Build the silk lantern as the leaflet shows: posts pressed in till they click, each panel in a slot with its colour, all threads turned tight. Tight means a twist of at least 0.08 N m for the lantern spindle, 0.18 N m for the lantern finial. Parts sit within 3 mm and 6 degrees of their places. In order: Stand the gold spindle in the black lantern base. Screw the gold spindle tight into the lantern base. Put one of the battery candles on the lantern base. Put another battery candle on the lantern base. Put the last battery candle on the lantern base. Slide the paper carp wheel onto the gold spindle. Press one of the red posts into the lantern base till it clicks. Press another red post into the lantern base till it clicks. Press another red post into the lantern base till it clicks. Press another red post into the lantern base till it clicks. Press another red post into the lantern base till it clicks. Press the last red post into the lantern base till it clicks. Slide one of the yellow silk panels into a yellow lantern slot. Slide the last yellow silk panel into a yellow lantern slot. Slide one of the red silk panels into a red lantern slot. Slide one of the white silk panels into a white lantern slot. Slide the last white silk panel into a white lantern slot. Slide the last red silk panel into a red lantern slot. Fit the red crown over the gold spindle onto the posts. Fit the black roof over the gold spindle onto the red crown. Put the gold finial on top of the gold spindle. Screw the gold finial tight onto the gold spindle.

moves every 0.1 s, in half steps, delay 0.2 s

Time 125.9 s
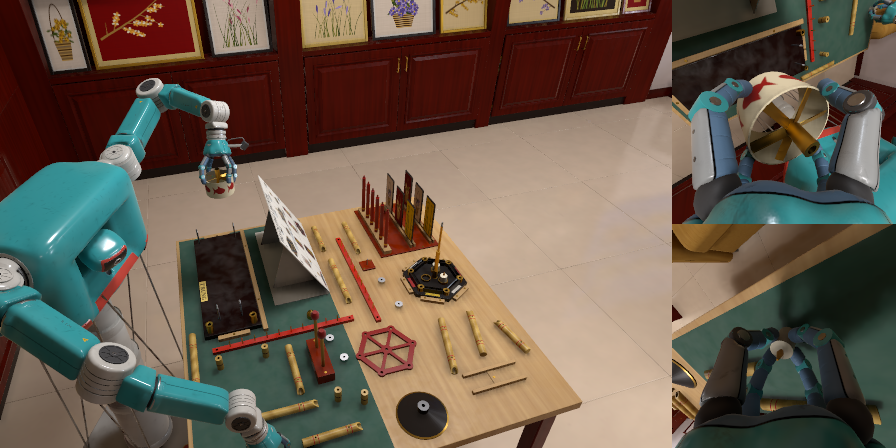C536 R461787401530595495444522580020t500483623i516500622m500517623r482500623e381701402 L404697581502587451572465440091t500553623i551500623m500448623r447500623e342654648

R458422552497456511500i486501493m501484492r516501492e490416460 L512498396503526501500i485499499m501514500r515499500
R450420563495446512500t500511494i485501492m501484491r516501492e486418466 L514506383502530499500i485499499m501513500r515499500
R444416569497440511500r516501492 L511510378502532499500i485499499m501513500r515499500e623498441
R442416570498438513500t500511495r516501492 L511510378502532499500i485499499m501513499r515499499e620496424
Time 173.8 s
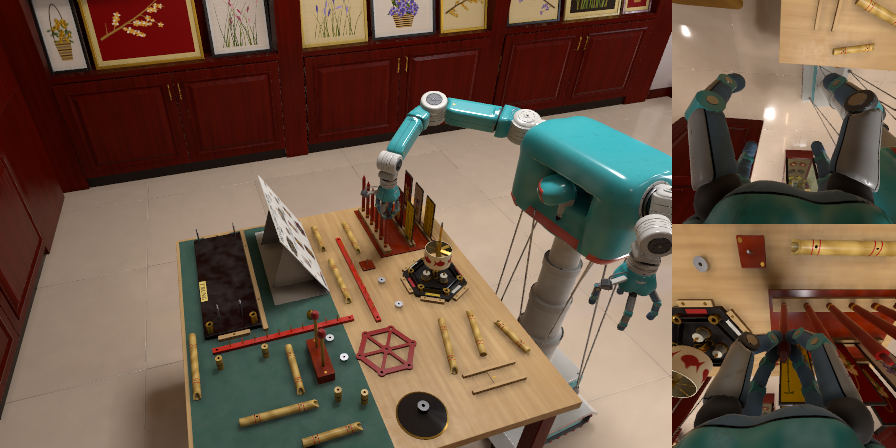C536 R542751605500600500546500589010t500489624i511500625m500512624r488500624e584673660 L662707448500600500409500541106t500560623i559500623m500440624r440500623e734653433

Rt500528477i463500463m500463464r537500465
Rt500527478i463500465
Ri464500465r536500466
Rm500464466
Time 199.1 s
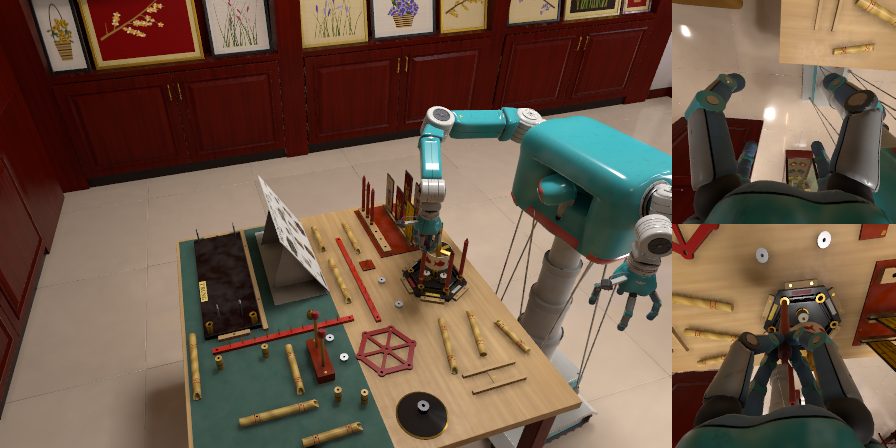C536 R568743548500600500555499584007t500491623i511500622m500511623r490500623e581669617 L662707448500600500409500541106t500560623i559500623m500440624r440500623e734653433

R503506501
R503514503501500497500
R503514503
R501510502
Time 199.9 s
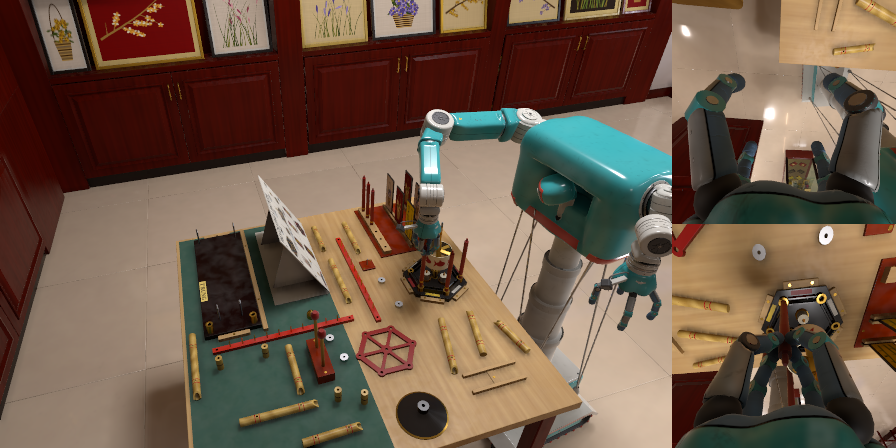C536 R568748549502600501555498584007t500491623i511500622m500511623r490500623e580673617 L662707448500600500409500541106t500560623i559500623m500440624r440500623e734653433

hold
R500506500
R500512500
R503514501
R503516503t500523484i469500475m499467474r532500474
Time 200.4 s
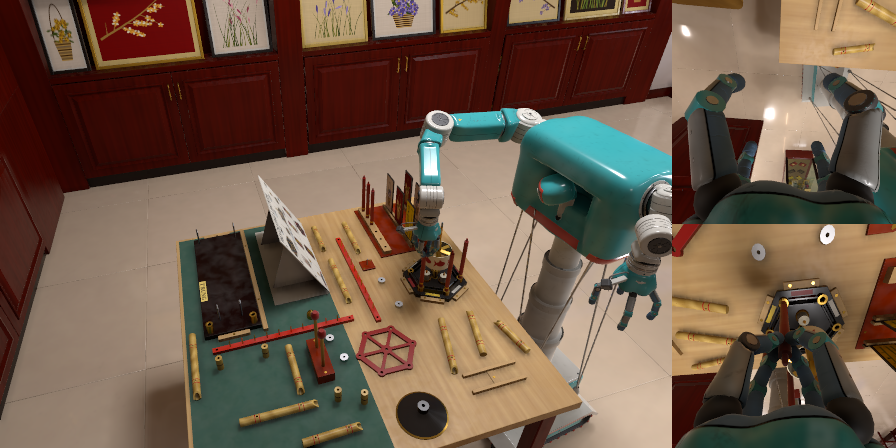C536 R568749548502600501555498584007t500491623i511500622m500511623r490500623e580674616 L662707448500600500409500541106t500560623i559500623m500440624r440500623e734653433

R503520503t500525481i466500471m500465470r535500470
R501524502t500527478i464500466m500462465r537500465
R501524504
Ri464500467
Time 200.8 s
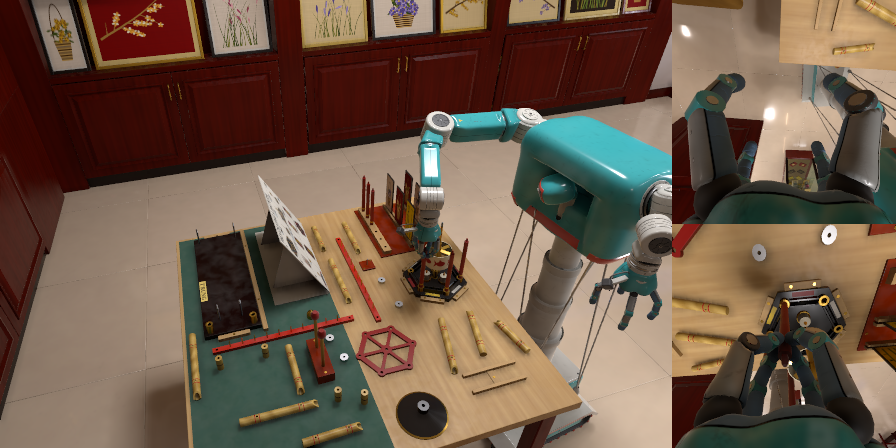C536 R568750548501600500555499584007t500491622i510500622m500511623r490500622e580674616 L663707448500600500409500541106t500560623i559500623m500440624r440500623e734653433

hold
hold
R501514504
R501506504
R501502502
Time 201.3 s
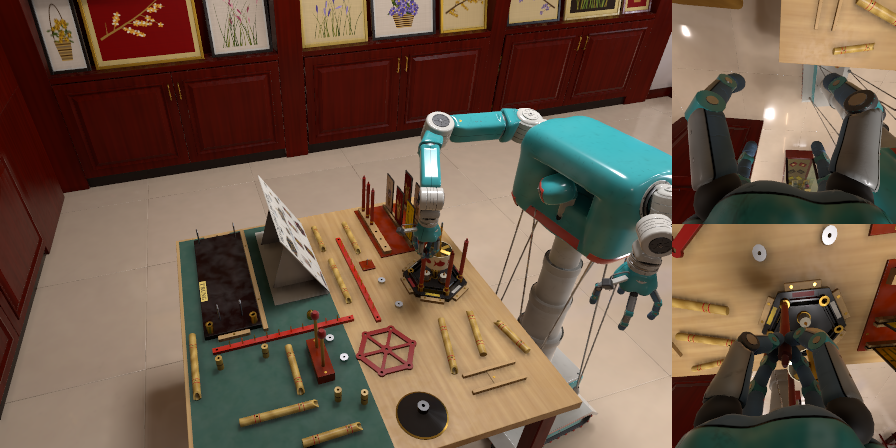C536 R568750548501600500555499584006t500491622i510500622m500511623r490500622e580674616 L663707448500600500409500541106t500560623i559500623m500440624r440500623e734653433

R501496502
R501494502
hold
R500492500
hold
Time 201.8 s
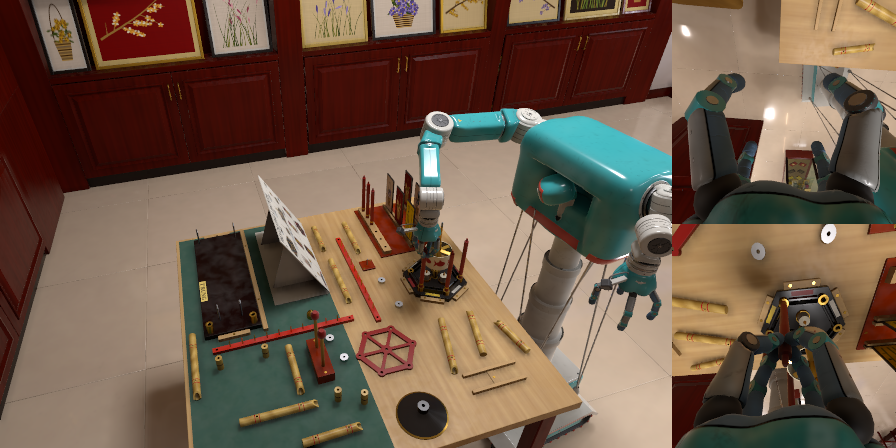C536 R569750549502600501555498584007t500491622i510500622m500511623r490500622e580674616 L662707448500600500409500541106t500560623i559500623m500440624r440500623e734653433

hold
R500496500t500515490i479500486m500477485r522500485
R500498500t500499500i499500500m500499500r501500500
Rt500499500i501500500m500501500r499500500
Rt500498500i502500500m500502500r498500500
R501500502t500497499i503500499m500503499r497500499
R501498502t500494500i506500500m500505499r494500499
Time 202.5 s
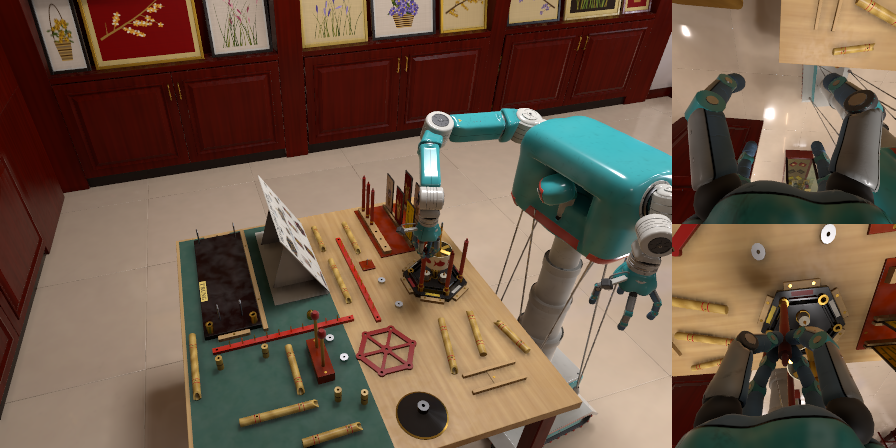C536 R569749548502600501555498584011t500489623i512500623m500513624r488500623e580674616 L662707448500600500409500541106t500560623i559500623m500440624r440500623e734653433

R501482502t500494500m500505499r494500499
R501462502t500495501m500504500r495500500
R499440509500504500500t500495501i505500501m500504501r495500501
R492428526500512500500
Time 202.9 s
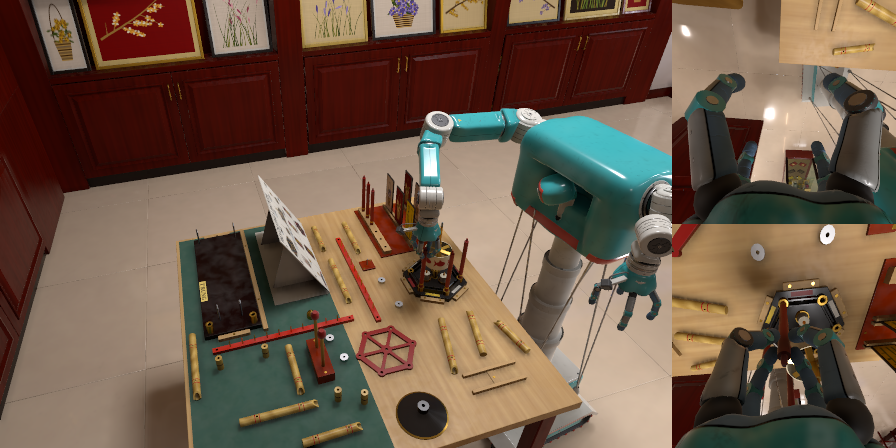C536 R568747549502600501555498584022t500483622i517500623m500518622r483500622e580672617 L662707448500600500409500541106t500560623i559500623m500440624r440500623e734653433

R477448564500528500500
R462476603500546500500
R455494622500554500500m500501500
R454498624500556500500
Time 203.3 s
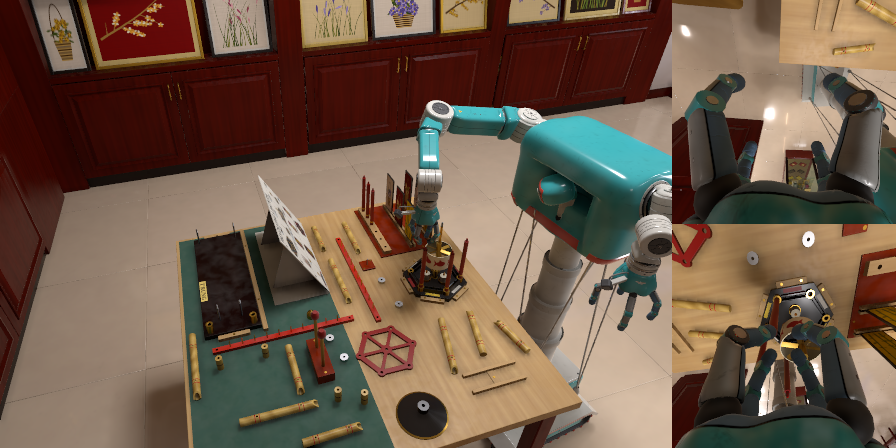C536 R564736558501600501567498574029t500479623i521500623m500521623r479500623e580665630 L662707448500600501409500541106t500560623i559500623m500440624r440500623e734653433

R454498622503556501500
R453498620503554501500e521488584
R453498620500554500500e526486580
R454498622500556500500e526494574
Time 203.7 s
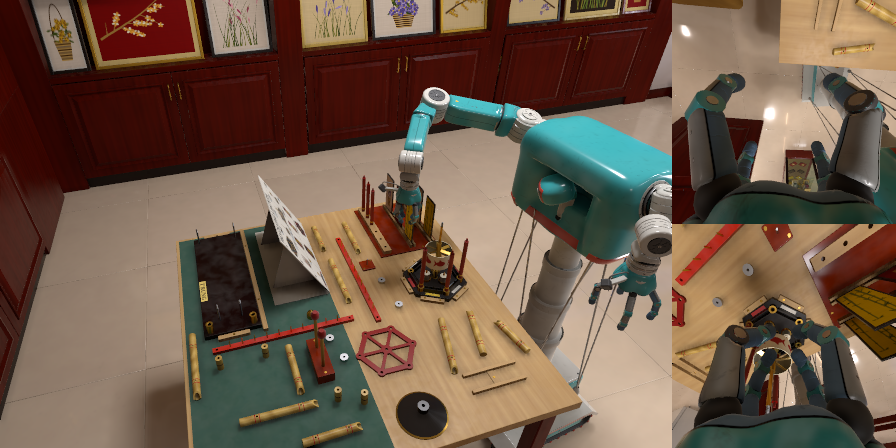C536 R554736585501600501591499540029t500479623i521500623m500521623r479500623e583663651 L662707448500600501409500541106t500560623i559500623m500440624r440500623e734653433

R454498622503556501500
R455498622503554501500
R455496622500554500500
R455498620500554500500
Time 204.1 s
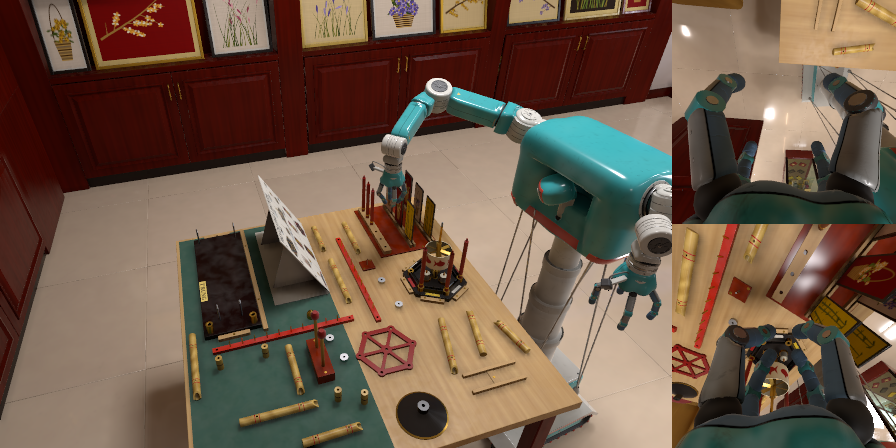C536 R543736611501600500600499500029t500479623i521500623m500522623r479500623e589662666 L662707448500600500409500541106t500560623i559500623m500440624r440500623e734653433

R457504613501550502500
R464512596501544502500
R478520555500526500500
R494522519502508499500
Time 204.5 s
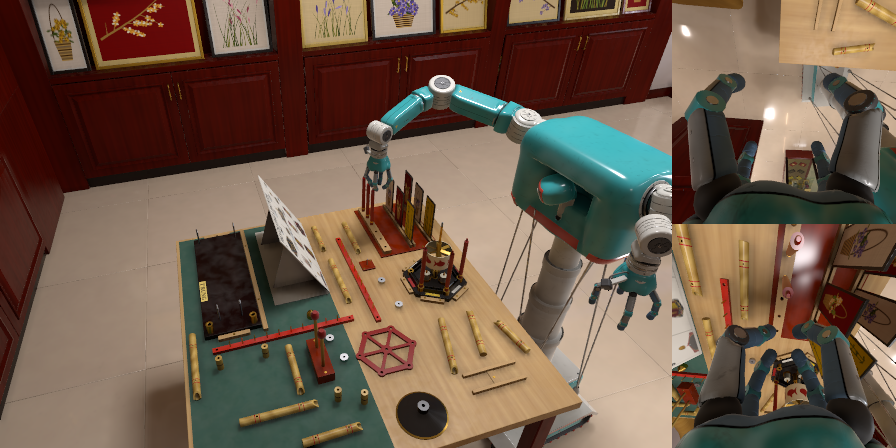C536 R533737636501600500592499461029t500479623i521500623m500522623r479500623e593664674 L662707448500600500409500541106t500560623i559500623m500440624r440500623e734653433

R501514502
hold
hold
hold
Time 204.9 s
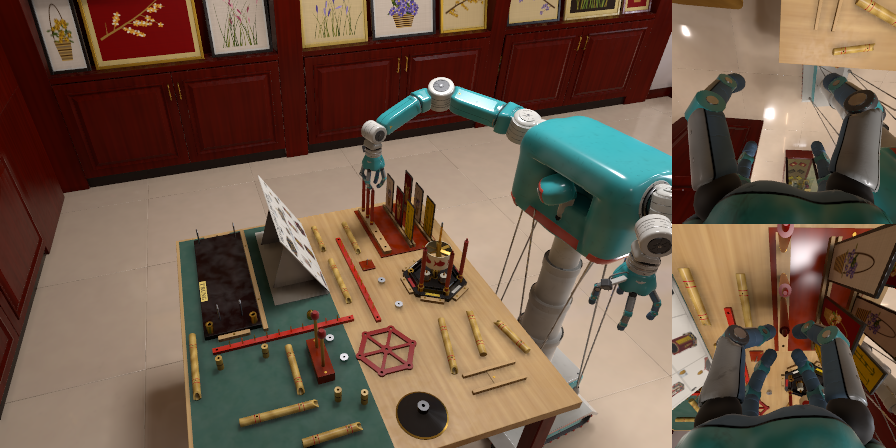C536 R531741641501600500589499455029t500479623i521500623m500522623r479500623e592666673 L662707448500600500409500541106t500560623i559500623m500440624r440500623e734653433

hold
R501514502
R501532504
R501542504
R503540501
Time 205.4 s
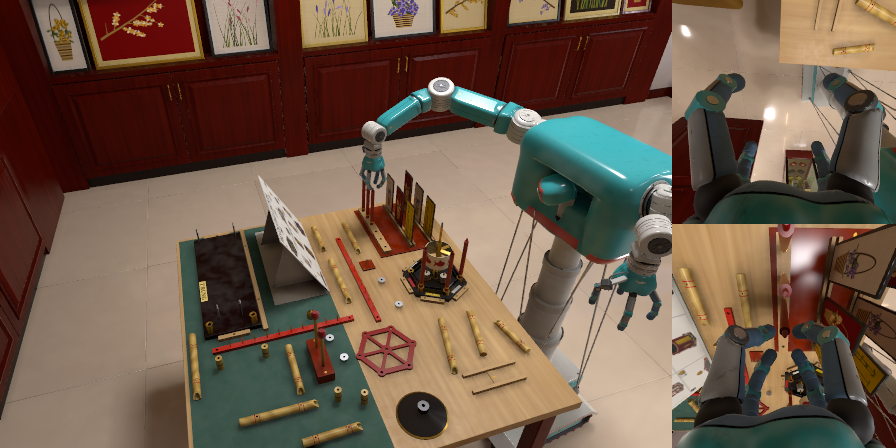C536 R531743641501600500589499455029t500479623i521500623m500522623r479500623e592667673 L662707448500600500409500541106t500560623i559500623m500440624r440500623e734653433

R502530499
R500518500
R500506500
hold
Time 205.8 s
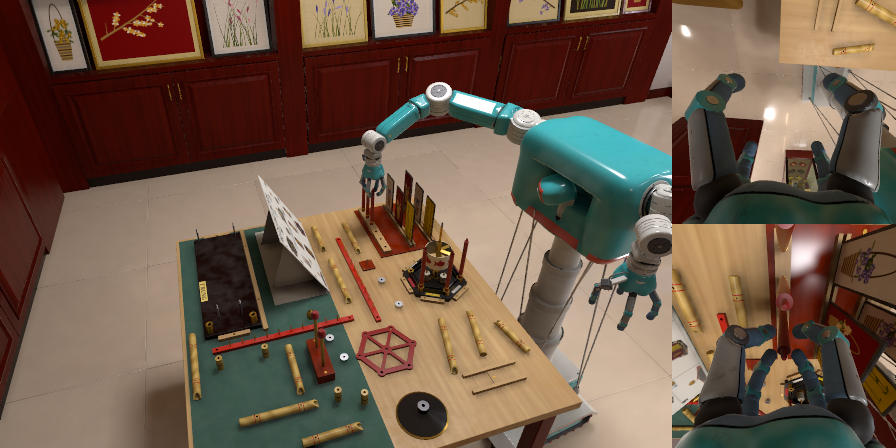C536 R531751641501600500589499455029t500479623i521500623m500522623r479500623e591671672 L662707448500600500409500541106t500560623i559500623m500440624r440500623e734653433

Rt500505500i495500500m500495500r504500500
Rt500506500i494500500r505500500
Rt500506500m500494500r505500500
Rt500506500i494500500m500494500r505500500
